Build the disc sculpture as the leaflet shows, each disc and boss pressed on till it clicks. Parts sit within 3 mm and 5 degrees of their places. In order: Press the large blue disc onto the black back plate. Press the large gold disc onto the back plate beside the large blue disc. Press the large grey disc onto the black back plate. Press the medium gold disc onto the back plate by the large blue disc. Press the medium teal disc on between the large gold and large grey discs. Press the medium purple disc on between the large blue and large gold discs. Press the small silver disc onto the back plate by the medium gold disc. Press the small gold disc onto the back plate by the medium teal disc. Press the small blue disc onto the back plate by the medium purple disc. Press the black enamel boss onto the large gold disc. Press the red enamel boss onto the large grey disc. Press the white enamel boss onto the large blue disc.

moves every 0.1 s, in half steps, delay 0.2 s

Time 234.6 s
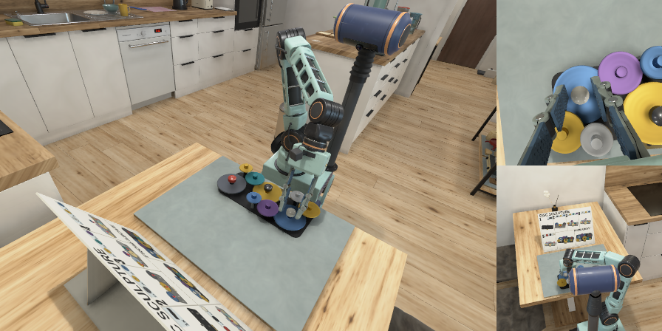C538 R543633378480592466414500551039e539549486

R486412514e476510518
R479412524e477512522
R469418531e476512527
R467430532e479512524
R474448528e486510517
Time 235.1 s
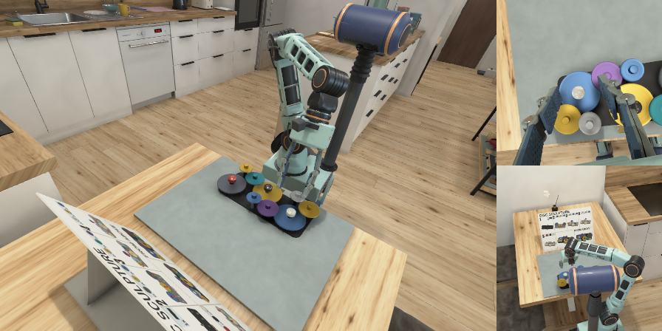C538 R539611382480592465414501551060e532552493

R483466520e491506511
R491484508
hold
hold
hold
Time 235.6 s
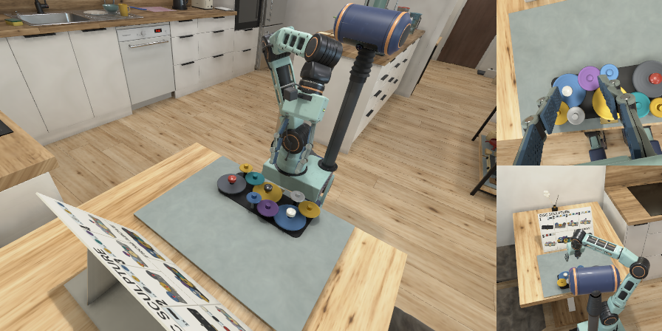C538 R534601387480592466414501551060e529554496

hold
hold
hold
hold
hold
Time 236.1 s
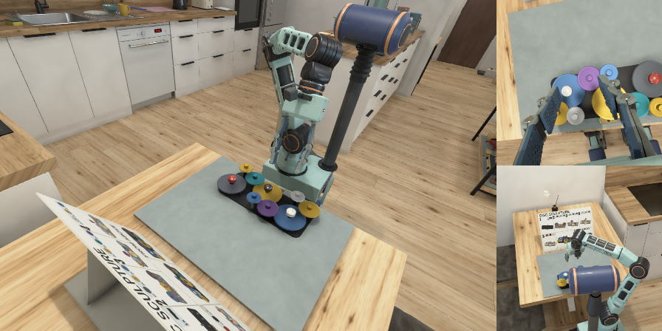C538 R534601387480592466414500551060e529554496

hold
hold
hold
